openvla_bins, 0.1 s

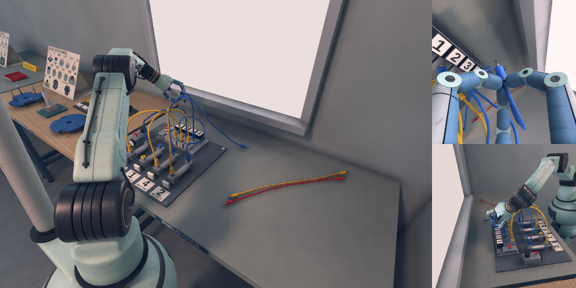R -156 -218 1087, 71 48 52, 70 -44 -56, 6, tips 0 -12 130, 11 5 133, -9 4 132. Base. Camera 693, -1 -80 -60

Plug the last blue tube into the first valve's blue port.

118 142 130 120 126 125 0 128 128 128 127 128 128 128 128 128 128 128 128
